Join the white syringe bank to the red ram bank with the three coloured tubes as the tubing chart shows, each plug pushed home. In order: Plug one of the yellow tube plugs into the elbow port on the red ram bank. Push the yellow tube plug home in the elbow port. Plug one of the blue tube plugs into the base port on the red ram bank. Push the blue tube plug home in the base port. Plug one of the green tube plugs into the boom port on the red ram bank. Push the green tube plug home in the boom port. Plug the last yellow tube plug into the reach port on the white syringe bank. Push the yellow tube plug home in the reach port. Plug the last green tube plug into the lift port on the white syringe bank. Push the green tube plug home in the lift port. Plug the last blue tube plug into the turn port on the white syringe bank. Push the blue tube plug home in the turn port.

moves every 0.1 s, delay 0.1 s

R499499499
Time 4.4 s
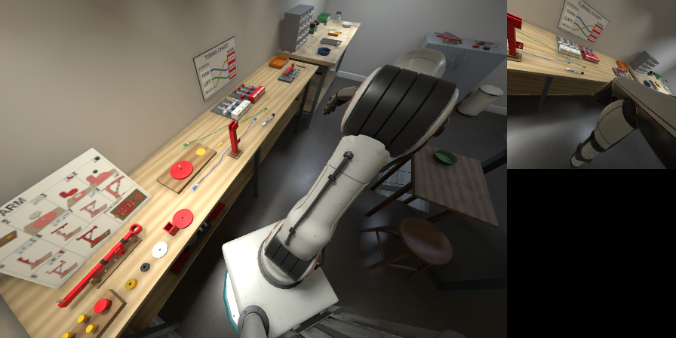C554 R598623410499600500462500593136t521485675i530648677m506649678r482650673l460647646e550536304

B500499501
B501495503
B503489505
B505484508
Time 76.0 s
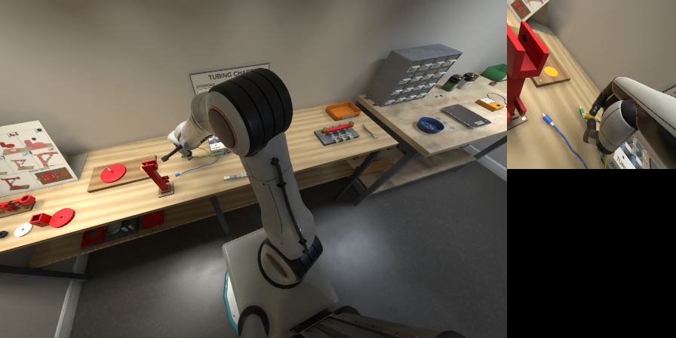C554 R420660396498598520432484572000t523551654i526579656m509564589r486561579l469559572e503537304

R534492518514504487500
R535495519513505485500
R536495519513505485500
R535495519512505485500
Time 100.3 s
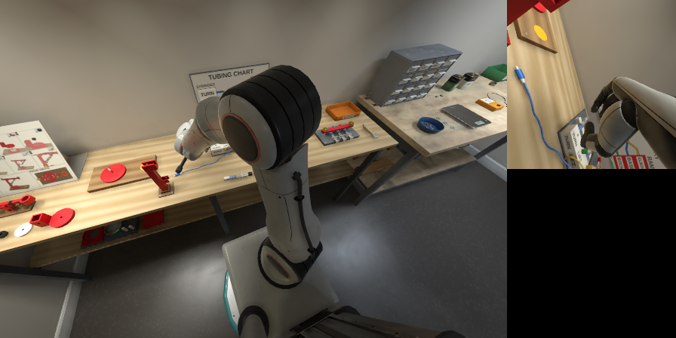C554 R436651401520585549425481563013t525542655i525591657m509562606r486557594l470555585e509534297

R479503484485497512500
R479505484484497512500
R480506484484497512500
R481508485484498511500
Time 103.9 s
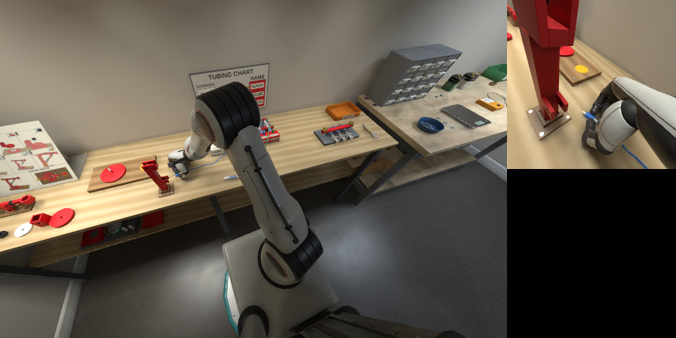C554 R405686378479595478427500568000t525550653i526580655m509562602r486557591l470555582e491550321

Rt501512496i502489495m500500495r500500496l501501496
Rr500500496
Rm500500496r500501496l500501497
Rm500500496r500501496l500501497
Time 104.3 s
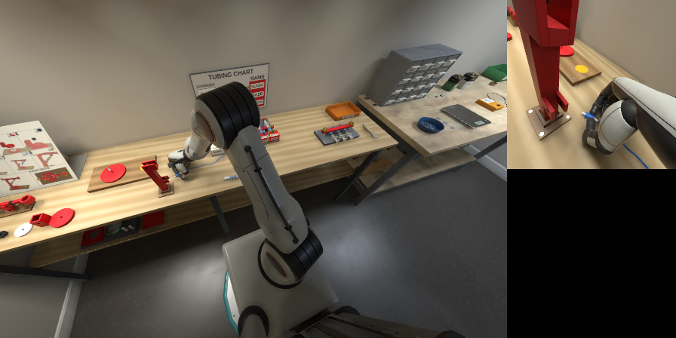C554 R405686378479595478427500568000t525551653i526579655m510561597r486557586l470557578e491550321

hold
R502496500501499500500m500500496r500501496l500501497
R502488499502499501500
R501477499506498500500i502489495m500501497r499502498l500501498
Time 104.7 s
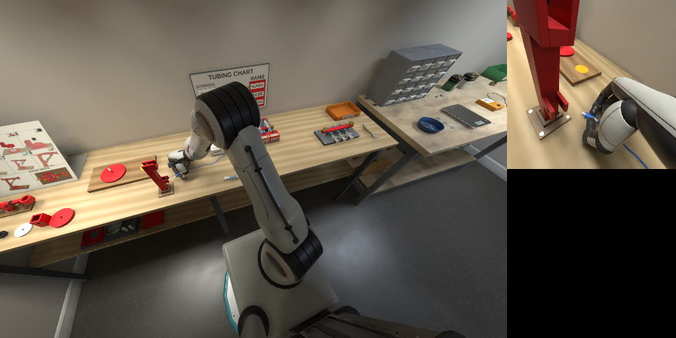C554 R405685378479595478426499568000t524552653i526579656m510562592r486558582l469558574e492549319

R501468498511496496500t501506498i501493497m500502498r499502498l500501498
R500463498515495494500t502507497i502492496l500501499
R500462498517495494500t502509496i502491495m500501499r500502499
R501462498517495494500t502511496i502489495
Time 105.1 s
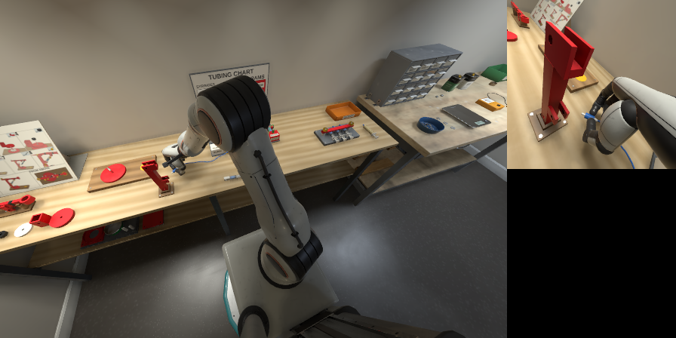C554 R405672379485599495422492563000t524551654i526579656m510564589r486560579l469559572e498541309

R501462498517496495500t502512495i502488494
R502462498517496495500i502487493
R504462499518497495500t503514494
R509465504518498495500
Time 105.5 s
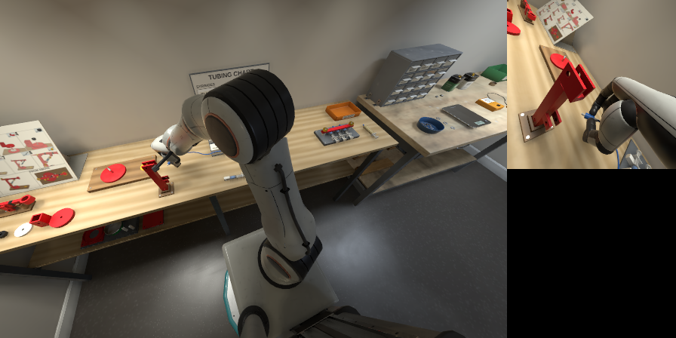C554 R406657380491598517418483555000t524552654i526579656m510564589r486561579l469559572e503536300

R515469511518500495500
R523477518517502493500
R528486524516503492500
R531493527515504491500
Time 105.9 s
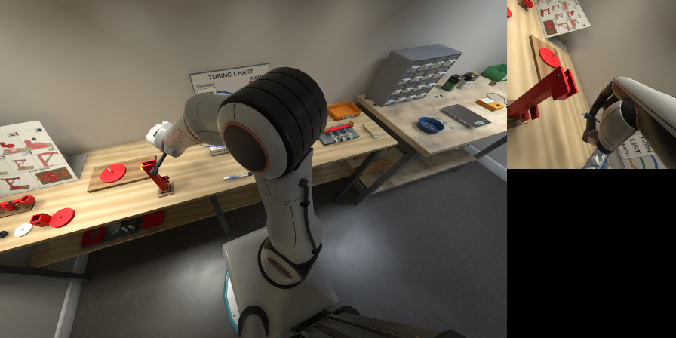C554 R412643386499590543416476549000t524552654i526579656m510564589r486561579l469559572e510532293

R532497528515505490500
R532498528515505489500
R532499529515505489500
R533500529515505488500
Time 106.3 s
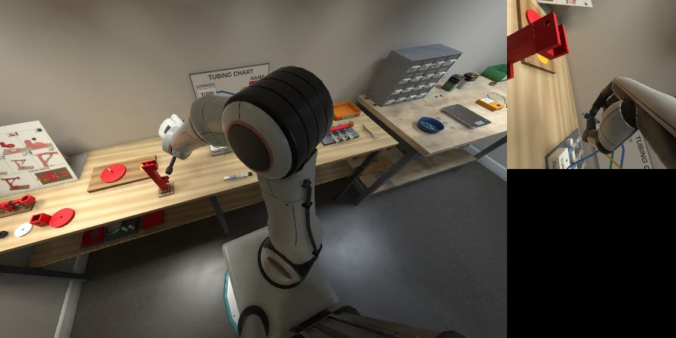C554 R427639401516575564416477549000t524552654i526579656m510564589r486561579l469559572e510533294

R534501529515505488500
R533504529514504488500
R532513528513503487500
R527524524512502485500
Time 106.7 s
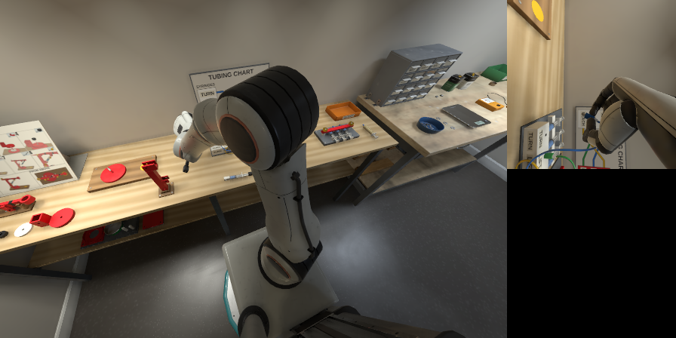C554 R440639413530559575415480549000t524552654i526579656m510564589r486561579l469559572e507534298

R521536517510500484500
R513540510509498484500
R508540505507497486500
R505533502505497490500
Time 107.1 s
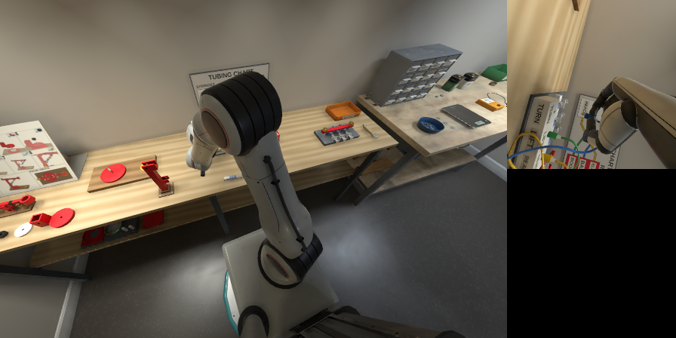C554 R449653421541536584411494546000t524552654i526579656m510564589r486561579l469559572e494544312

R504524501503498493500t503511495i502488494
R503515500501499496500t502507497i501492496r499501499
Rt502505498i501494497
hold
